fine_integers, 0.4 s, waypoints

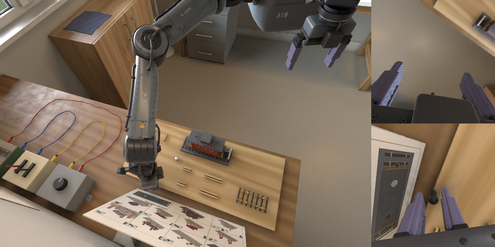R 522 -547 840, 0 0 -100, -99 -14 0, 28. L 316 -55 1201, 0 0 -100, 0 -100 0, 94. Base. Camera 773 -367 1611, -56 -7 -83, 1 100 -9
52172,-54667,84010,23690,-20607,-25,2788,31595,-5484,120149,-31412,-4,2,9400,0,0,0

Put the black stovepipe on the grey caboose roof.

52160,-54647,83991,23691,-20611,-17,0,31591,-5480,120146,-31412,-3,4,9400,0,6,2
